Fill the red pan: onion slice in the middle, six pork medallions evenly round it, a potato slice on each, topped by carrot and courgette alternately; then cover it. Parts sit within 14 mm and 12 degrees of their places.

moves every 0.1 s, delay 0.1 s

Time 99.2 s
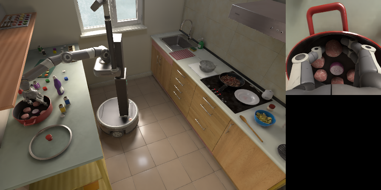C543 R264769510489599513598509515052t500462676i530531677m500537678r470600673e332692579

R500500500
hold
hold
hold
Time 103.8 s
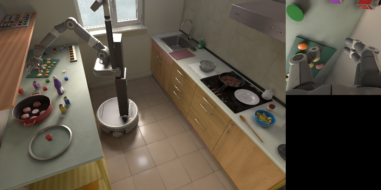C543 R223747605451586488430452448065t500455676i530543678m500543678r470624657e338640643

R477507543486526495500
R477507542486526495500r500501499
R478507543486526496500r500503497
R478507543486526495500r500503497
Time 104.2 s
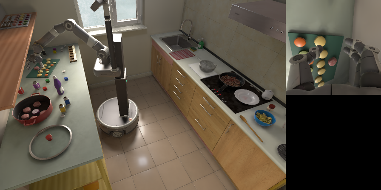C543 R212751624453587488413452491065t500455676i530543678m500543678r470621661e332646649

R478506542486526494500r500505496
R477506542487526494500r500503497
R477506540487525493500e481528514
R481504534489521491500r500504496e480532512
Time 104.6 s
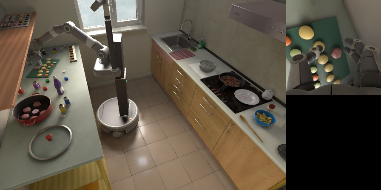C543 R201754645457589488416465542065t500455676i530543678m500543678r470621660e322659657

R486502526492515489500r500503497
R490502516493510488500
R494507508494508489500
R496513504496508490500r500503497
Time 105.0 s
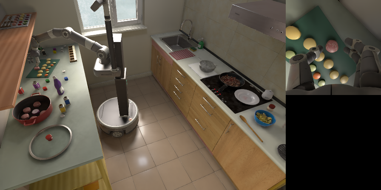C543 R196755654468593484423484562065t500455676i530543678m500543678r470620661e315671659

R498514502497508491500
R499514500497508493500r500503497
R500514500497508496500r500503497
R500508500r500503497
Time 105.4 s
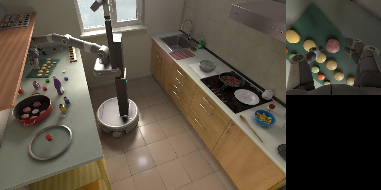C543 R195761655479596482430498571065t500455676i530543678m500543678r470618663e308689657

hold
R500499500
hold
R500502501500501500500r500506495
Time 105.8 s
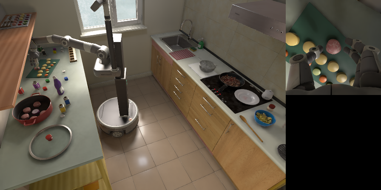C543 R195763655480596481433500574065t500455676i530543678m500543678r470616665e308690657

R500508500
R499514500
R499514500r500505496
R500511500r500505496
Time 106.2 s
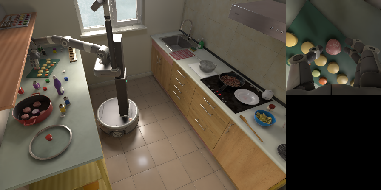C543 R195767656480596482433500575065t500455676i530543678m500543678r470618663e307692657

R501506500r500505496
Rr500504496
hold
Rr500503497
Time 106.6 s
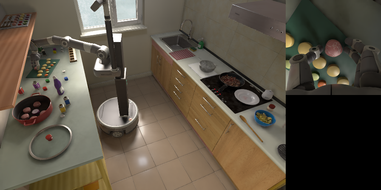C543 R195770656480596482433500575065t500455676i530543678m500543678r470622659e307692658

hold
hold
Rr500504496
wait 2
Rt500505500i500495500m500495500r500503497
Rt500508500i500493500m500493500
Rt500503500i500497500m500498500r500502498
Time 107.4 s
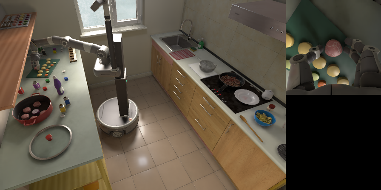C543 R195770656479596482433500575062t500456676i530541678m500541678r470622660e307692658

Rt500503500i500497500m500497500r500503497
Rt500505500i500495500m500495500
hold
Rt500499500i500495500m500501500
Rt500502499i500499499m500497499r500503497
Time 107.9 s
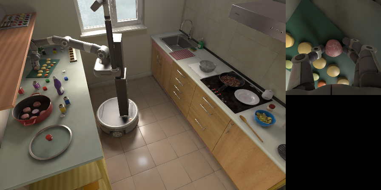C543 R195770656479596482433500575053t500461676i530534678m500538678r470620661e307692658

Rt500504499i500499499m500495499r500499500
Rm500495499r500496503
Rt500505500i500498500r500495504
Rm500495499r500497502
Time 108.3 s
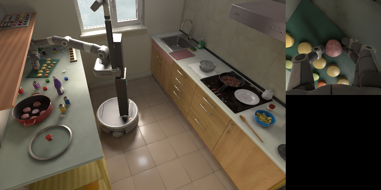C543 R195770656479596482433500575053t500462676i530532677m500537678r470613667e307692658

hold
R500498500t500505499i500499500m500494499r500500499
R500495500i500499500m500493499r500502499
R500488500
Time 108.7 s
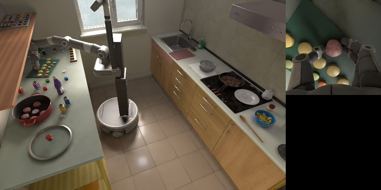C543 R195769656480596482433500575052t500463676i530531677m500537678r470607671e307692658

R500480499
R501473499499501501500
R502471500497500503500
R505481500495499506500
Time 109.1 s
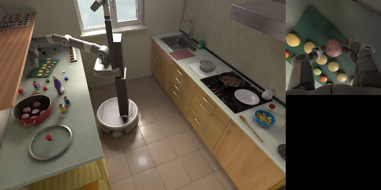C543 R195760655478596481434500575052t500463676i530530677m500537678r470609670e308688657

R506493499493498509500
R507498498493498510500
R509498497493496510500
R517500492492491512500
